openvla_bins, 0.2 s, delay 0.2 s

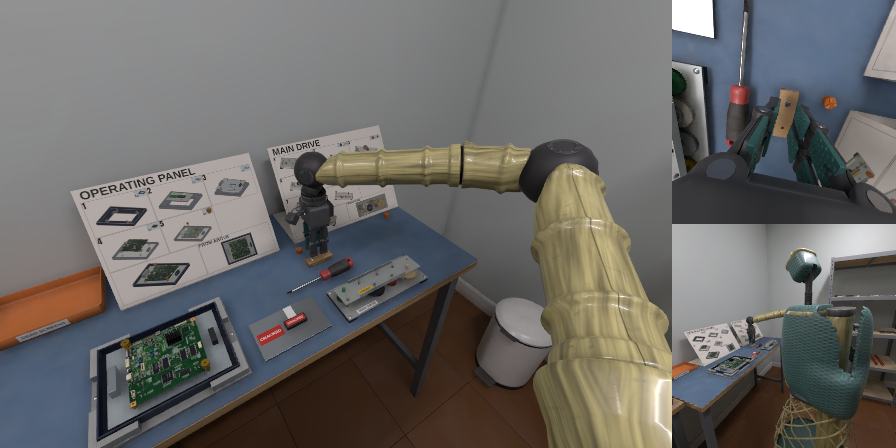R -56 61 849, 0 82 58, -44 -52 73, 22. Base. Head -20 35. Camera 605, 0 -81 -58

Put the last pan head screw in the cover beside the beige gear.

128 133 132 128 128 128 50 128 128 128 128 128
